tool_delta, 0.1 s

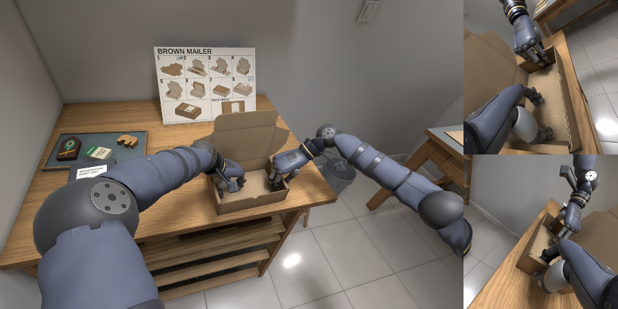R 218 575 459, -10 99 -3, -95 -11 -29, 5, tips 16 31 123, 23 51 125, 6 51 125, -10 43 55, -22 42 50. L 56 582 428, -2 100 -2, -77 -3 -64, 52, tips 15 -13 124, 24 -81 126, 7 -80 125, -9 -40 66, -22 -39 60. Base. Camera 1437, 8 70 71, 99 -11 0

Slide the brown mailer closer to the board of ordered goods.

R500500501500500500495t500501500i500499500m500499500r500499501l501500500 L500500500500500500501t500501500i500500500m500500500r500500499l500500499 B500500500
